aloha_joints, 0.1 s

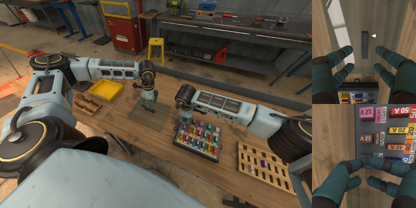R joints 84 3 -101 84 -111 87 80, 468 23 75, 25 -19 -95, -97 -8 -24, 0, tips 1 0 132, 19 13 106, -19 12 106, -19 -12 105. L joints 91 63 -100 116 -94 81 57, 422 242 114, 1 0 -100, 100 6 1, 38, tips 19 27 131, 19 -27 131, -19 -27 131, -19 27 131. Torso joints 775. Base. Camera 113 37 588, 54 29 -79, 47 -88 0
[1.589, 1.091, -1.749, 2.023, -1.638, 1.417, 0.998, 0.34, 0.019, 0.027, 0.131, 0.019, -0.027, 0.131, -0.019, -0.027, 0.131, -0.019, 0.027, 0.131, 1.461, 0.060, -1.759, 1.460, -1.935, 1.527, 1.394, 0.00, 0.001, 0.000, 0.132, 0.019, 0.013, 0.106, -0.019, 0.012, 0.106, -0.019, -0.012, 0.105, 0.775, 0.000, 0.000, 0.000]

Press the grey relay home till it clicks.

[1.591, 1.089, -1.747, 2.017, -1.633, 1.420, 0.995, 0.34, 0.019, 0.027, 0.130, 0.019, -0.027, 0.131, -0.019, -0.027, 0.131, -0.019, 0.027, 0.131, 1.456, 0.063, -1.759, 1.452, -1.925, 1.520, 1.380, 0.00, 0.001, 0.000, 0.133, 0.019, 0.013, 0.106, -0.019, 0.012, 0.106, -0.019, -0.013, 0.105, 0.773, 0.000, 0.000, 0.000]
